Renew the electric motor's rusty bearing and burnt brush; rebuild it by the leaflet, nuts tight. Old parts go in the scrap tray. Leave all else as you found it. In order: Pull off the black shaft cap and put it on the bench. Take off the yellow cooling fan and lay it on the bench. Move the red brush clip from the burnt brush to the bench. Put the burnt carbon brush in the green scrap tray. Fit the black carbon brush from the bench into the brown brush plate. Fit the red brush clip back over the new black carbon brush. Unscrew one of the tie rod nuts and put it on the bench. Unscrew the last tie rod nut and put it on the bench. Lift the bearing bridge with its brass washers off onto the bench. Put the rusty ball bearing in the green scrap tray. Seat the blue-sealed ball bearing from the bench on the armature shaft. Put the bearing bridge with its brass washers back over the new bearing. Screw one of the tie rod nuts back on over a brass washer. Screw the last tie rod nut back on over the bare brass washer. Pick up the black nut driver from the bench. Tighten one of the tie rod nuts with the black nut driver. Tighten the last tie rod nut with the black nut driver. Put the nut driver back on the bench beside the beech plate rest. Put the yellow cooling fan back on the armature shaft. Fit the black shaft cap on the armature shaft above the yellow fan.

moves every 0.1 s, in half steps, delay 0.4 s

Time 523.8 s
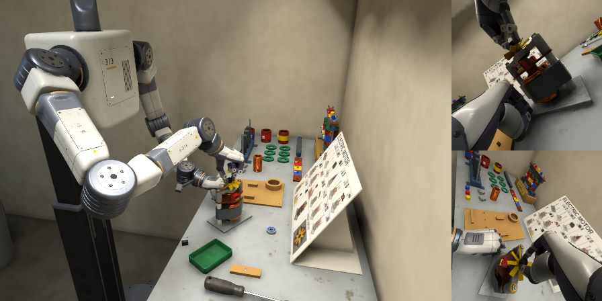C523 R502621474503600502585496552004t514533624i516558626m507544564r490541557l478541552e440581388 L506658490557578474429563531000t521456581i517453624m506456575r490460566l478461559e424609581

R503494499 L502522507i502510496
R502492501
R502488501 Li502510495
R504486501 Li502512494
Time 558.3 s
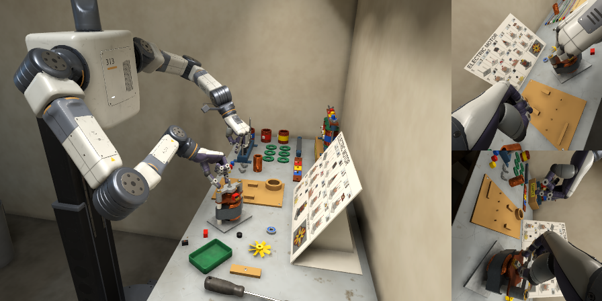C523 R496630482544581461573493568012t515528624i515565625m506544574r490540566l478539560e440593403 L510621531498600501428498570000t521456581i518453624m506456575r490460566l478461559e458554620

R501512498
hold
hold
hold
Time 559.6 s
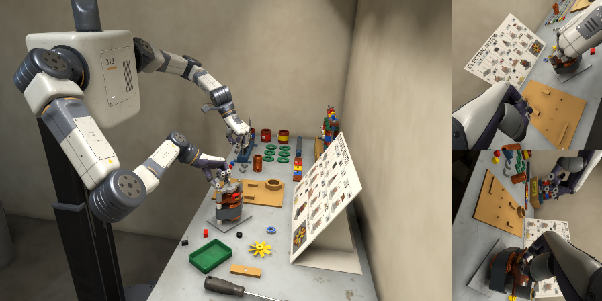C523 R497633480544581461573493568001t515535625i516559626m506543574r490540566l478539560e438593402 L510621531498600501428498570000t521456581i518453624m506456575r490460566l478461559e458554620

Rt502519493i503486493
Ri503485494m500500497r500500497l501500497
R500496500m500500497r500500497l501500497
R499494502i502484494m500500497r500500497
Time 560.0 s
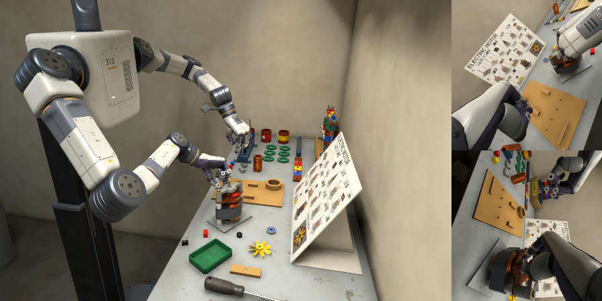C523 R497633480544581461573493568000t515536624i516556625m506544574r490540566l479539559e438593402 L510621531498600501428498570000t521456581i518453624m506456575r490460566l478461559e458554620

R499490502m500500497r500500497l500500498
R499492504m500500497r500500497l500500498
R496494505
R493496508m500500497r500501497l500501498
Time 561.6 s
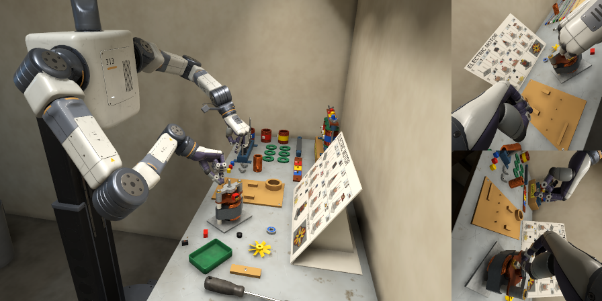C523 R495628483544581461573493568000t514540624i516553626m506543571r490540563l479539557e439593404 L511621531498600501428498570000t521456581i518453624m506456575r490460566l478461559e458554620

Rt501500499i499505500m500500499r500500499
Rt501491500i498515501m500500501r500500502l500500501
Rt500489500i498517501m500500502
hold
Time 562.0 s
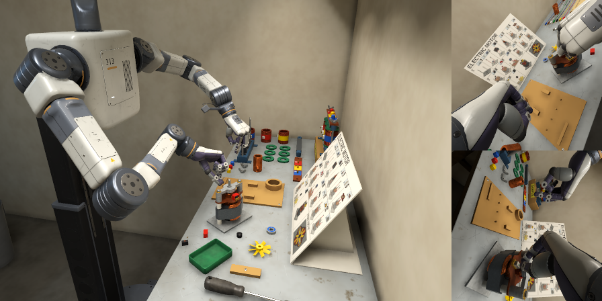C523 R495628483544581461573493568000t514539625i517549625m506543573r490540564l479539558e439593404 L510621531498600501428498570000t521456581i518453624m506456575r490460566l478461559e458554620

Rt500495500 L500500500
hold
hold
hold
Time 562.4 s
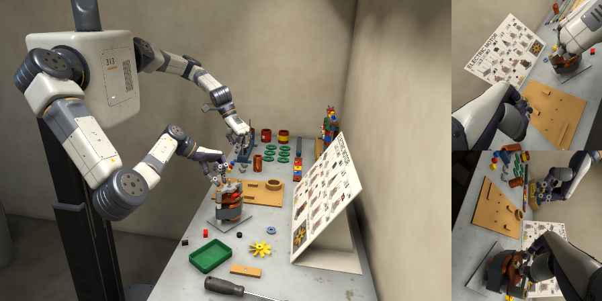C523 R495628483544581461573493568010t515529625i515564626m506543574r490540566l479539559e439593404 L510621531498600501428498570000t521456581i518453624m506456575r490460566l478461559e458554620

hold
hold
Rt500501500
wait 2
R506506496
R511512489
R512518485
R509520486
R505518491
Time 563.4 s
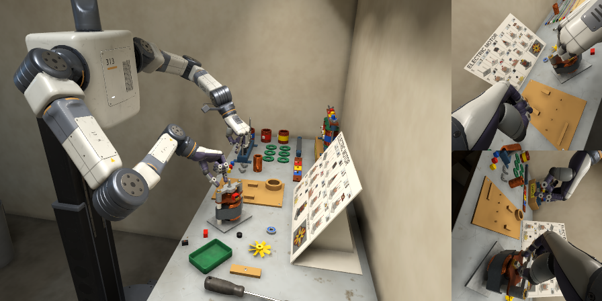C523 R495629483544581461573493568012t515528624i515566626m506544575r490540566l479539559e439593404 L511621531498600501428498570000t521456581i518453624m506456575r490460566l478461559e458554619

R503514497
R502508501
hold
R499500502
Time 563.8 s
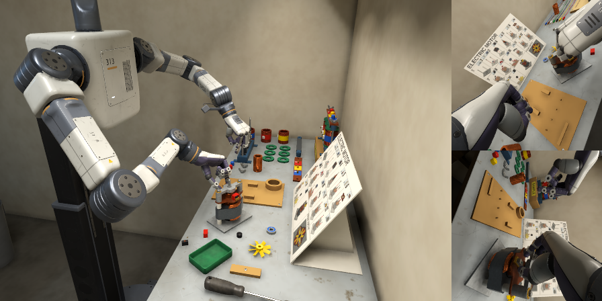C523 R497632480544581461573493568012t515528624i515566626m506544575r490540566l479539559e438593402 L511621531498600501428498570000t521456581i518453624m506456575r490460566l478461559e458554619

Rt500505500i500494500
hold
Rt500505500i500494500
Rt500505500i501494500
Rt500505500i501494500
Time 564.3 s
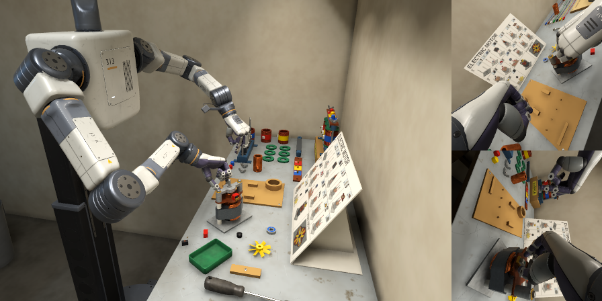C523 R497634480544581461573493568011t515529624i515566626m506544575r490540566l479539559e438594402 L511621531498600501428498570000t521456581i518453624m506456575r490460566l478461559e458554619

Rt500505500i501493500
Rt501505499i501493498
Rt502514495i503484494m500500497r500500498l500500498
Rt503524490i505477489r500500497
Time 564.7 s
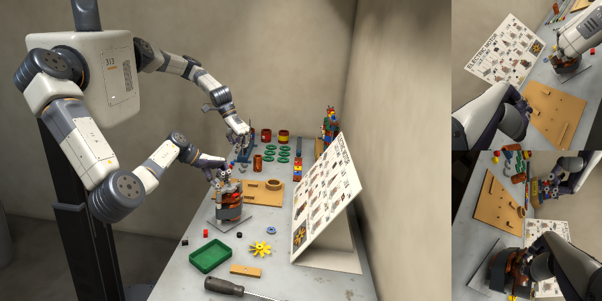C523 R497633480544581461573493568002t515535625i516558626m506544575r490540566l479539559e438594402 L510621531498600501428498570000t521456581i518453624m506456575r490460566l478461559e458554619

Rt503527488i505475487m500500497l501500497
Rt503528488i505474487m500500497r500500497
Rt503527489m500500497r500500497l501501498
Rt503526489m500500497l501501498
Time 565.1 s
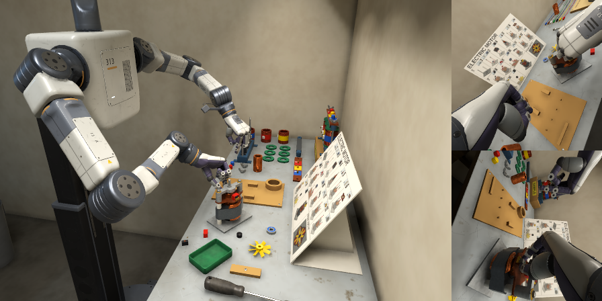C523 R497633480544581461573493568000t515536625i517555626m506544573r490540565l478539558e438594402 L510621531498600501428498570000t521456581i518453624m506456575r490460566l478461559e458554619

R500496500m500500497r500500497l500500498
R500494500m500500497l500500498
R500492500
R500492500i505474488m500500497r500501497l500501498
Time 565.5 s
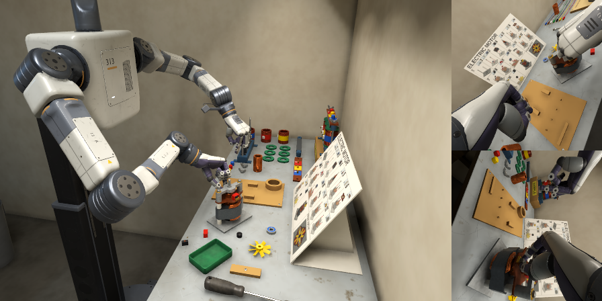C523 R497633480544581461573493568000t515536625i516555626m506544569r490540561l479540555e438594402 L510621531498600501428498570000t521456581i518453624m506456575r490460566l478461559e458554619

R497494503
R496496505
R493498508m500501498r500501499l500501499
R492496510
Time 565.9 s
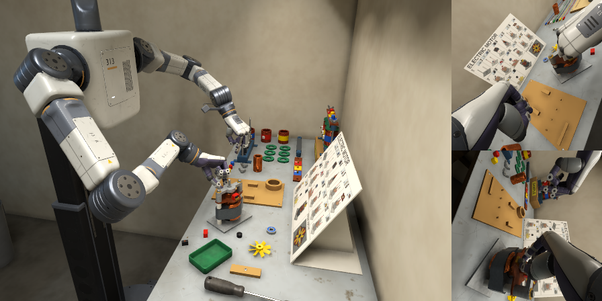C523 R497632480544581461573493568000t515536625i516555626m507544566r490540559l479540553e438593402 L511621531498600501428498570000t521456581i518453624m506456575r490460566l478461559e458554619

R490494509
R493490506t504527488r499501499
R497486503
R499484504
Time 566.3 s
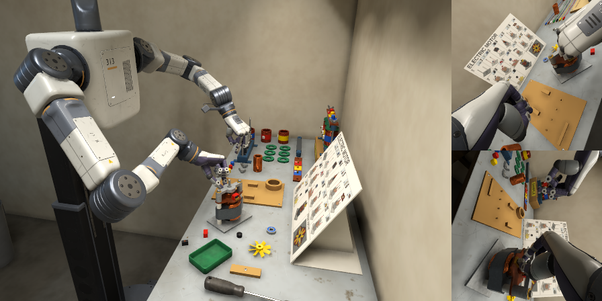C523 R496632481544581461573493568000t515536624i516555626m507544563r490541557l478541551e438594403 L511621531498600501428498570000t521456581i518453624m506456575r490460566l478461559e458554619

R499488502
hold
hold
hold
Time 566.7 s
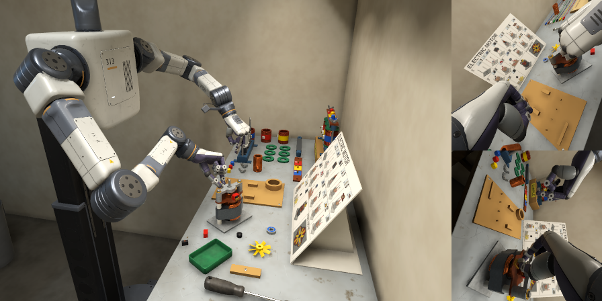C523 R495629482544581461573493568000t515537624i516555626m507545563r490542556l478542551e438594404 L511621531498600501428498570000t521456581i518453624m506456575r490460566l478461559e458554619

R493492508
R487480512
R490456505501504503500e515492506
R497436484505512504500e519484496
R501426451512522509500e507480475
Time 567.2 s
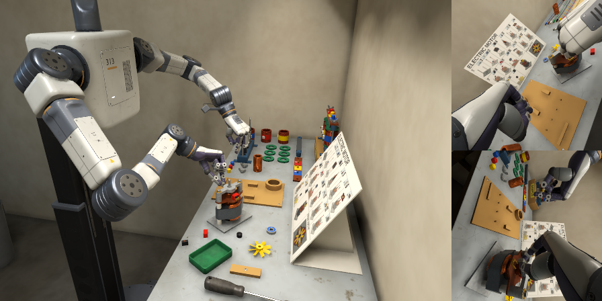C523 R495628483544581461573493568000t515537624i516555626m507545563r490542556l478542551e439594404 L511621531498600501428498570000t521456581i518453624m506456575r490460566l478461559e458554619

R502434417516532515500
R503452392523544517500
R503474379530554518500
R502492377533556515500e438494433
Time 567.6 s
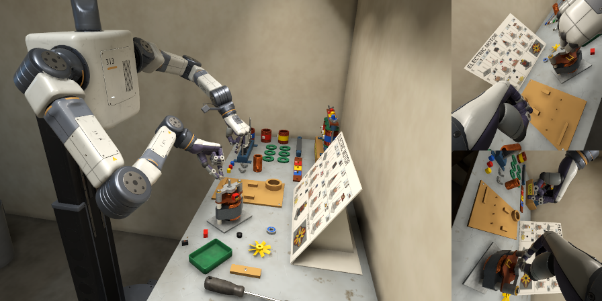C523 R493618482540583461577493564000t515537624i516555626m507545563r490542556l478542551e441591403 L510621531498600501428498570000t521456581i518453624m506456575r490460566l478461559e458554619

R501504379534558513500e429492433
R501530385535556509500e416496438
R500558393535554505500
R499588412529544502500
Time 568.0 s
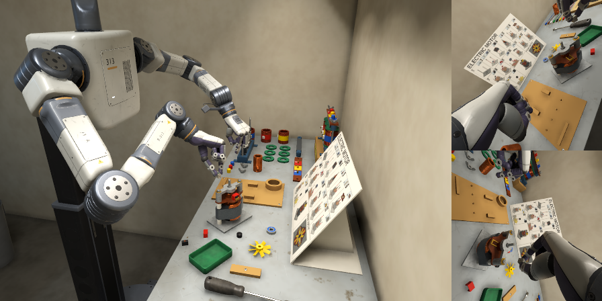C523 R493610460518593468594494535000t515537624i516555626m507545563r490542556l478542551e432590390 L511621531498600501428498570000t521456581i518453624m506456575r490460566l478461559e458554619

R498602437522534500500
R499604463513524499500
R500594478510516497500
R501576492507510498500e475514510
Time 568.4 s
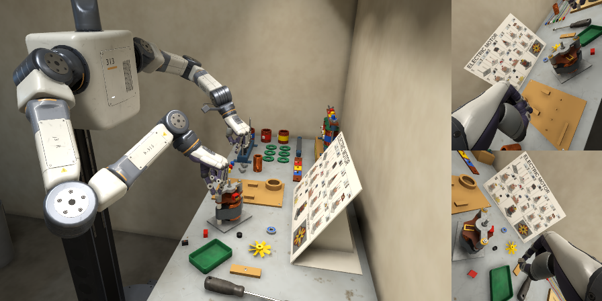C523 R492618438504599488600496495000t515537624i516556626m507545563r490542556l478542551e414590380 L511621531498600501428498570000t521456581i518453624m506456575r490460566l478461559e458554619

R500562496505508498500e486512510
R500546500503506499500
R498534499t505525489r500501500
R500516500
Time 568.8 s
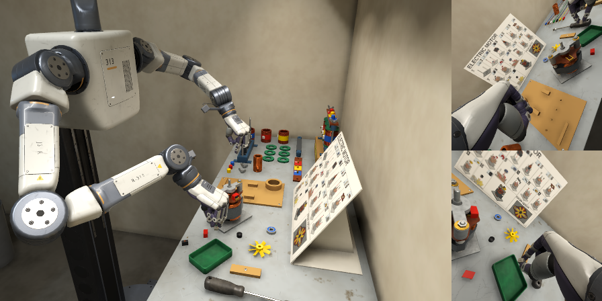C523 R492638431503600497598497480000t515537624i516556626m507545563r490542556l478542551e404593381 L511621531498600501428498570000t521456581i518453624m506456575r490460566l478461559e458554619

hold
hold
hold
R503510499
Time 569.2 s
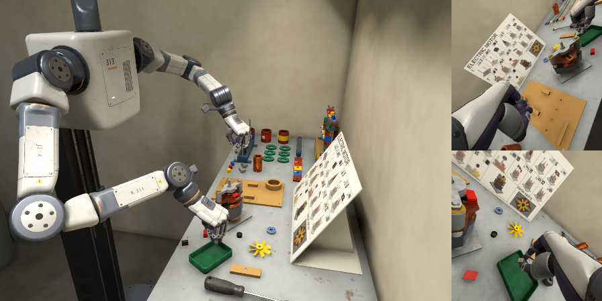C523 R492647431503600499597497476000t515537624i516556626m507545563r490543556l478542551e403595382 L510621531498600501428498570000t521456581i518453624m506456575r490460566l478461559e458554619

R505520498
R504528500
R502528501
R500526500
R498520499
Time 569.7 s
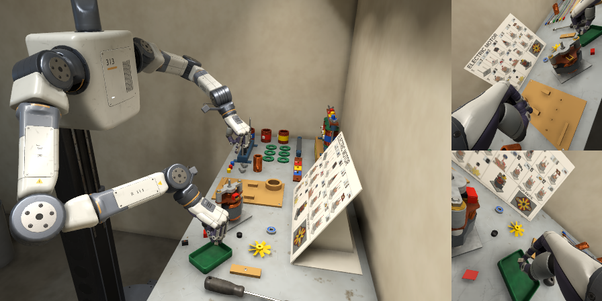C523 R492649431503600499597497476000t515537624i516556626m507545563r490543556l478542551e403596383 L510621531498600501428498570000t521456581i518453624m506456575r490460566l478461559e458554619

R498514499
hold
R502502501
hold
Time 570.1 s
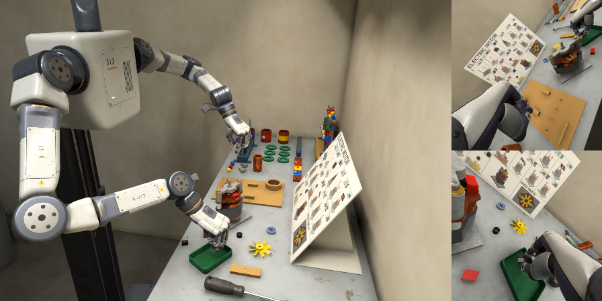C523 R493654431503600499597497476000t515537624i516556626m507545563r490543556l478542551e402597384 L511621531498600501428498570000t521456581i518453624m506456575r490460566l478461559e458554619

hold
hold
Rt502513496i502486495
Rt500501500i500499500
Rt500498500i500502500
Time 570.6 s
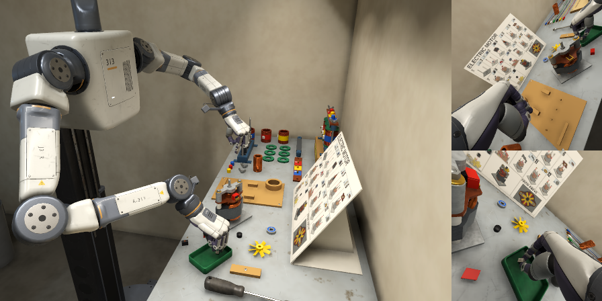C523 R493655431503600499597497476000t515537624i516556626m507545563r490543556l478542551e402597385 L511621531498600501428498570000t521456581i518453624m506456575r490460566l478461559e458554619

Rt500496500i499504500
Rt500492500i499509499m500500502r500499502l500499501
Rt500492499i499509498m500500504r500500504l500500503
Rt500497500i499505499m500499504r500499504l500499504
Ri500501500m500499507r500497504
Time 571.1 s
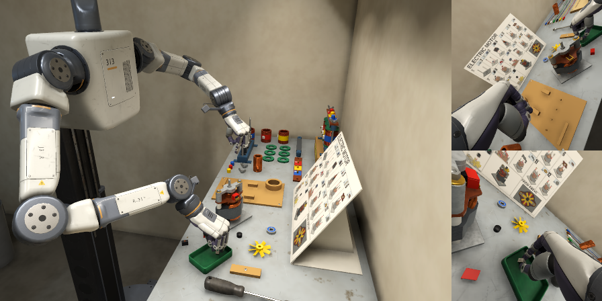C523 R493655431503600499597497476003t515534625i516558626m507545563r490543556l478542551e402597385 L511621531498600501428498570000t521456581i518453624m506456575r490460566l478461559e458554619

R500492500m500500504r500498504l501497504
R500478500i500498500m500501504r500499505l501498503
R497460501498496499500t500498500i500501500m500500502l501499503
R492446503496486500500t500498500i500501500m499500502
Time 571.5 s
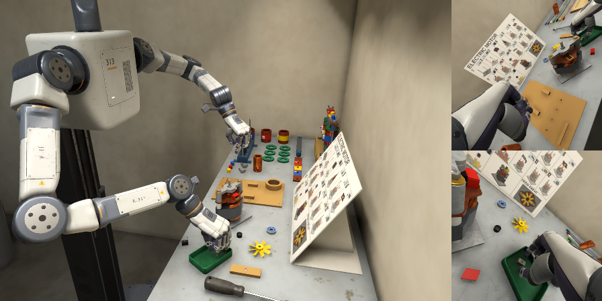C523 R493655431503600499597497476012t515528624i515566625m507544568r490541561l478541555e402597385 L511621531498600501428498570000t521456581i518453624m506456575r490460566l478461559e458554619

R485446507491470501500m499500502r500500501l500500502e507466464
R475456514487456501500e503458458
R468474516483444500500m500500502
R465484519480436497500
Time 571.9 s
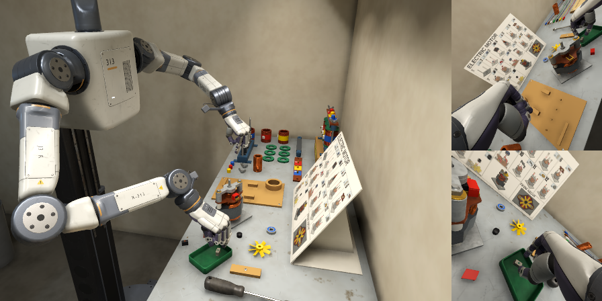C523 R492648431504600498598496480013t515528625i515566625m507544572r490540565l479539559e403595382 L511621531498600501428498570000t521456581i518453624m506456575r490460566l478461559e458554619

R464492516479434494500l501500500
R466494517479434492500
R466498515482434491500
R467500513483434489500
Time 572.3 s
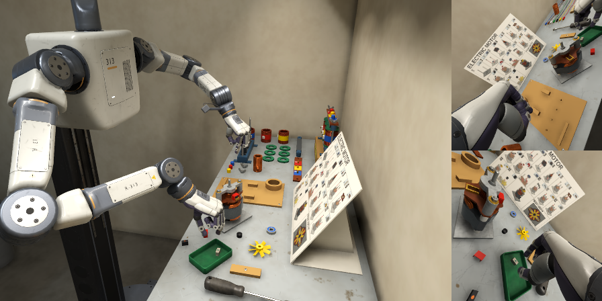C523 R486642434507599488598495517013t515527625i515566626m506544574r490540566l478539560e402587374 L511621531498600501428498570000t521456581i518453624m506456575r490460566l478461559e458554619

R467500513486434486500
R465502512487434484500
R466504511489434483500
R466506511490434481500
